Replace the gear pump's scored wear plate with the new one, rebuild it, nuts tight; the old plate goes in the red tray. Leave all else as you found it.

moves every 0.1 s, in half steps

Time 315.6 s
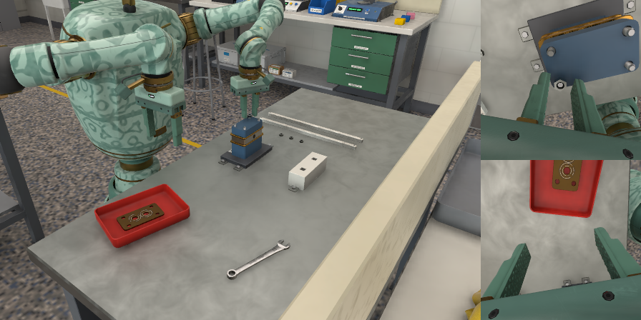C531 R456604456499600500418499557074e387555436 L510624533500600499415500448025e530552601

L501498502500380500500
L499498503500380500500
L498498501500382500500
L498498501501382502500
L500498500500408500475
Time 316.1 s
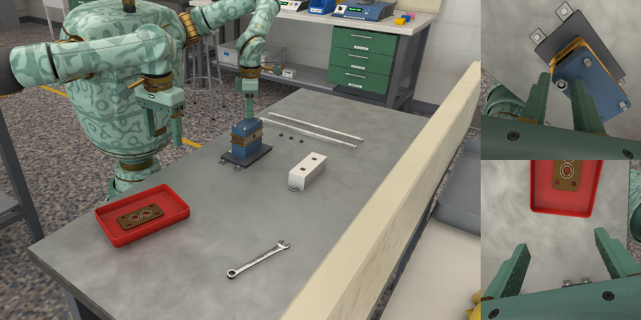C531 R456604456499600500418499557074e387555436 L510623533500600499507499400025e525542599

L500498500500454500500
hold
hold
L498500501500528500500
L498500501500576500500
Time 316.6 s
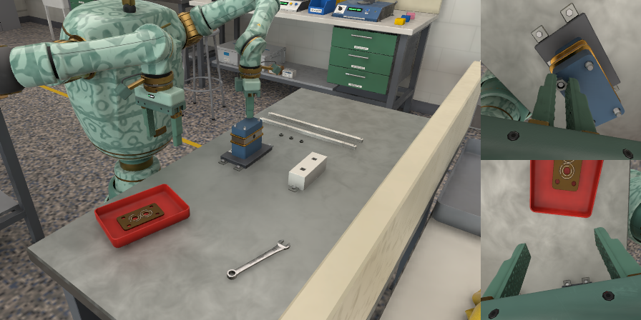C531 R456604456499600500418499557074e387555436 L510623533500600499504499400012e525540599

L498500501500608500500
L498500501500618500500
L498500501498620501500
L498500501498620501500
L498500501500620500500
